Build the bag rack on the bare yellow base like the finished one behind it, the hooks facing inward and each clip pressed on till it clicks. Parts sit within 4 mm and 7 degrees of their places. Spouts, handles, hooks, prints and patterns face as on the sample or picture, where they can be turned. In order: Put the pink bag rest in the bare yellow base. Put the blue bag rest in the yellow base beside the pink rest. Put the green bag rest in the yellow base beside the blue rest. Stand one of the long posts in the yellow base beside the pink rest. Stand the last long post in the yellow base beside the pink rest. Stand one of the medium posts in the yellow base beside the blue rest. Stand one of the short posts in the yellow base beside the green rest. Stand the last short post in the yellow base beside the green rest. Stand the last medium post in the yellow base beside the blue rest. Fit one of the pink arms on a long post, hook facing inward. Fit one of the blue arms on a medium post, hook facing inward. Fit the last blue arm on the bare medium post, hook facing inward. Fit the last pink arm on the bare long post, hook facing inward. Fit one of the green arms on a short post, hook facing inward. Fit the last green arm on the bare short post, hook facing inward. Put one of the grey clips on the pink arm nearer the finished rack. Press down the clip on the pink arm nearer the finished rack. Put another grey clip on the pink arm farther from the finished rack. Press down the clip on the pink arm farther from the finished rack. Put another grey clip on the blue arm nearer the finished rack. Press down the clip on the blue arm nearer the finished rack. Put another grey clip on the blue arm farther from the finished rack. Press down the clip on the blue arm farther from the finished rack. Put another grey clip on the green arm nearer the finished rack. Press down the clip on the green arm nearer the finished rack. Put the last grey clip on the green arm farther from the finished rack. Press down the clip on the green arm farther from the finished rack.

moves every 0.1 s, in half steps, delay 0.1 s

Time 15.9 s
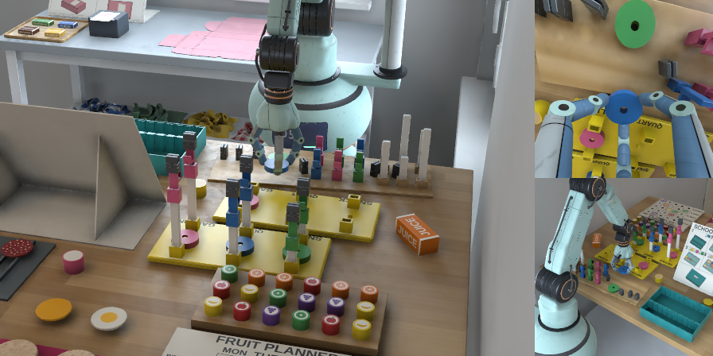C528 R507701651499600500591501458047t500468646i528516646m473516646e517571705

R533486400500478500500
R533494404500480500500
R530506414499484498500
R520518440
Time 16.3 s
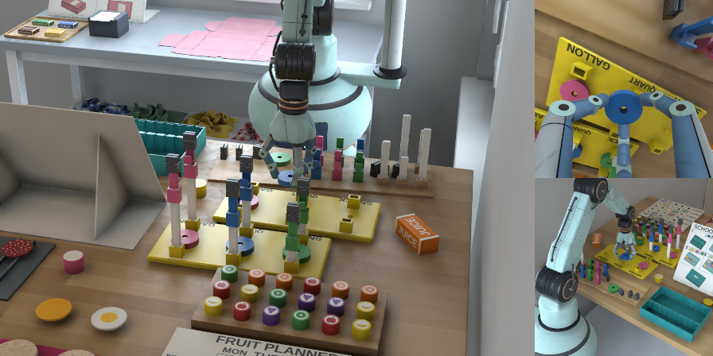C528 R515698629499600502596501473047t500468646i528516646m473516646e520579694

R509522470498498501500
R502516489
hold
hold
